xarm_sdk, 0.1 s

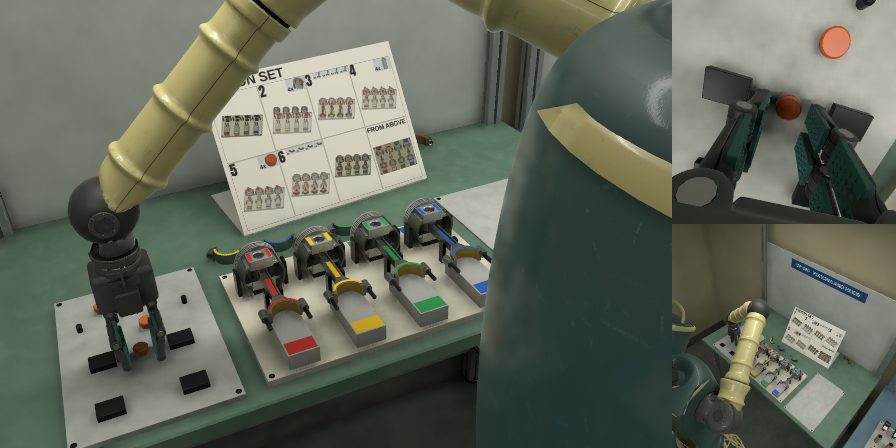R 680 257 27, 1 0 -100, -20 -98 0, 35. Base. Camera -108 410 675, 72 -46 -52, -56 -82 -5
arm.set_servo_cartesian([680.3, 256.9, 26.7, -179.8, -0.5, -11.3])
arm.set_gripper_position(267)
base.move(0.0, 0.0, 0.0)

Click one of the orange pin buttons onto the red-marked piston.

arm.set_servo_cartesian([680.5, 256.9, 27.5, -179.8, -0.5, -11.3])
arm.set_gripper_position(3)
base.move(0.1, 0.0, 0.0)
